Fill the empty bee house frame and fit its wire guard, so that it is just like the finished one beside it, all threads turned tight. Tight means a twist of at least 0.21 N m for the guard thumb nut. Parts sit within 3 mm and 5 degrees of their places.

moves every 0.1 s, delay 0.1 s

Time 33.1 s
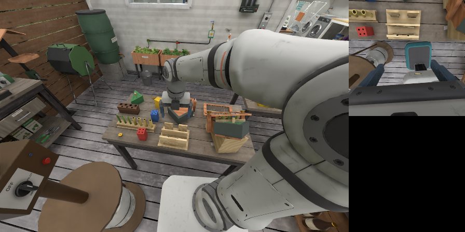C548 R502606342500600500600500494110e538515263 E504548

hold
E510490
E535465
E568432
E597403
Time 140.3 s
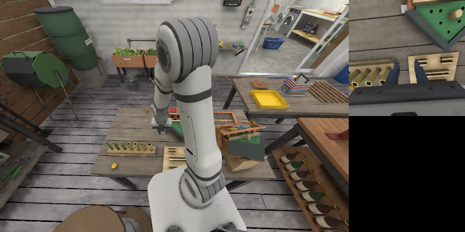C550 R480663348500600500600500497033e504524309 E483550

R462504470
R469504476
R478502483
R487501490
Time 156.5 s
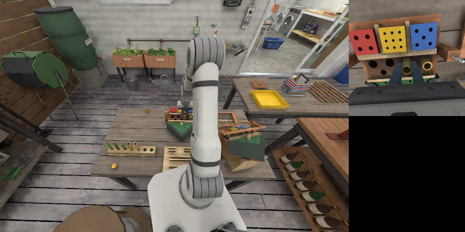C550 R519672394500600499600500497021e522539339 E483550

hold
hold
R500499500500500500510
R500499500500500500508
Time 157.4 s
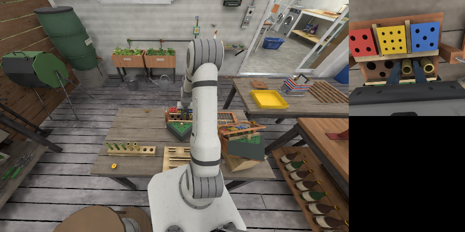C550 R519673394500600499600500497029e522540340 E483550

R497472497
R491466492
R479474484
R467487475
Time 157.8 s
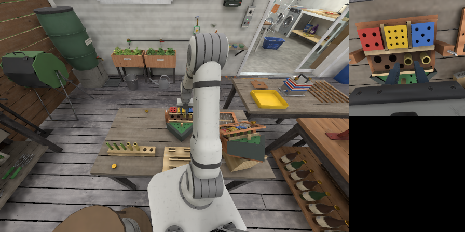C550 R517663393500600500600500497033e521534332 E483550

R459497470
R455502467
R454503465
R454504465
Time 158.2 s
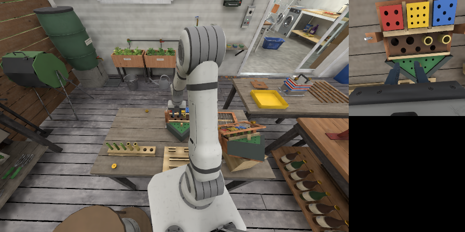C550 R501660381500600500600499497033e514529324 E483550

R454503465
R454504465
R454503465
R454503465
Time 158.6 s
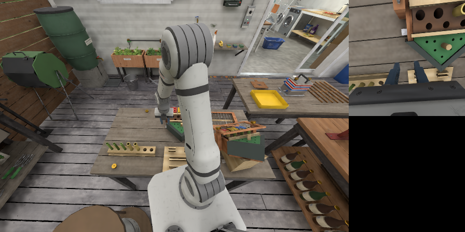C550 R482662366501600500600499497033e505527318 E483550

R453503466
R453504466
R454504465
R454504465
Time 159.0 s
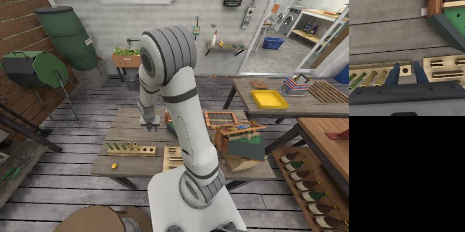C550 R463663352501600500600499497033e495527311 E483550

R455503466
R459503469
R469502477
R479502485
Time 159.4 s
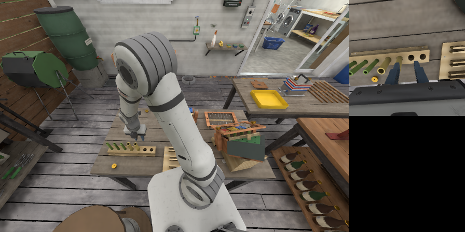C550 R444664338501600500600499497033e485529305 E483550

R489501493
hold
hold
hold
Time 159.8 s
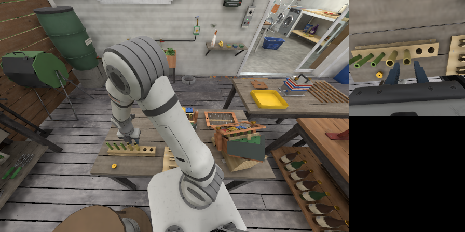C550 R439665333500600500600500497033e482530304 E483550

hold
hold
R501500501
hold
hold
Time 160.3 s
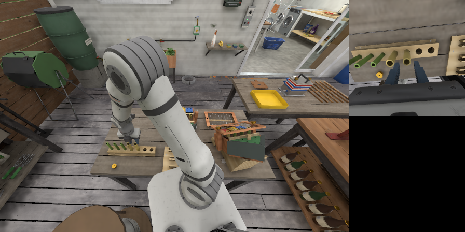C550 R439665334500600500600500497033e482530304 E483550

hold
R500505500
R500510500
R500516500
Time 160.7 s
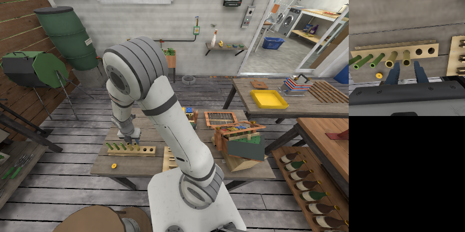C550 R439666334500600500600500497033e481530304 E483550

R500519500
R500517500
R499512500
R500506500
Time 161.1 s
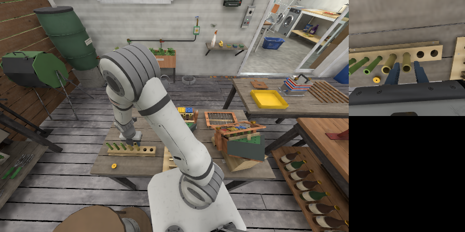C550 R439673334500600500600500497033e477534307 E483550

hold
hold
R500500500500500500483
hold
hold
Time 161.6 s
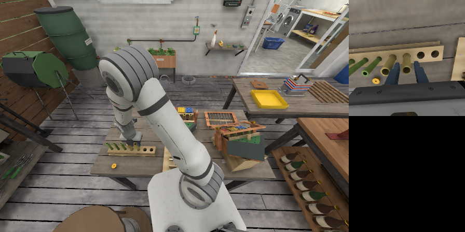C550 R439674334500600500600500497033e476535308 E483550

hold
hold
hold
hold
R500500500501500500494
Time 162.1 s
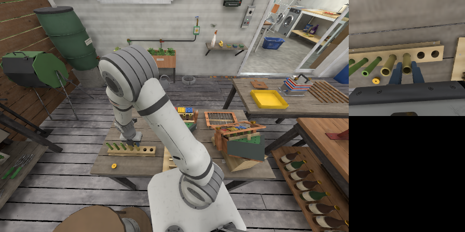C550 R439675334500600500600500497021e476535308 E483550

hold
R500500500500500500500
hold
hold
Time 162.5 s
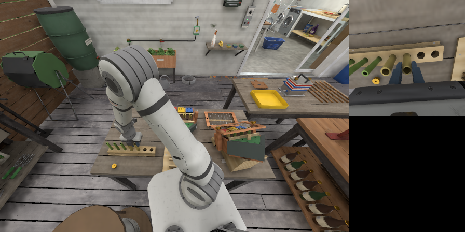C550 R439675334500600500600500498021e476535308 E483550

hold
R500492500
R500483500
R501470500
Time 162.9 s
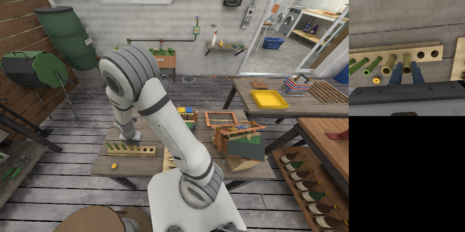C550 R439672334500600500600500498021e477534307 E483550

R504461503
R513462511
R523471520
R532481528
